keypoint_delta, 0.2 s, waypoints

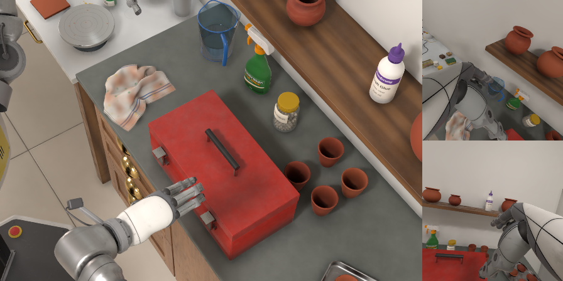R -63 1202 629, 32 72 61, 83 -52 19, 91, tips 10 -3 134, 24 103 137, 6 106 135, -11 106 131. L -146 1181 1156, 71 67 -22, -8 -23 -97, 104, tips 9 10 133, 25 -112 135, 7 -113 135, -11 -113 131. Camera 1621, 1 85 53, 100 -1 0

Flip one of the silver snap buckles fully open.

R493526550509508479488505503t501503500i500503499m500499500r500498500 L500500500500501500501501500
